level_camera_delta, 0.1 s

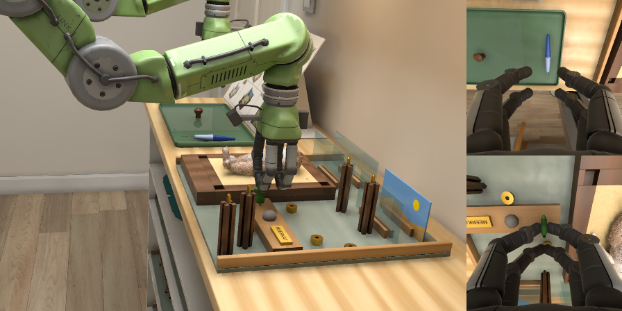R 95 385 926, 0 100 0, -24 0 97, 3, tips 18 -9 145, 18 10 145, -18 4 145, -18 -5 145. L -29 294 1347, -1 100 -1, 23 0 -97, 34, tips 18 25 147, 18 -25 147, -18 -25 146, -18 25 147. Base. Camera 455, 2 34 94, 100 -7 0

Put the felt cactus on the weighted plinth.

R502486504500500500497t500524486i500467478m500465474r500535475 L500500500500500500499t500500500i500500499m500500500r500500500 B500500500
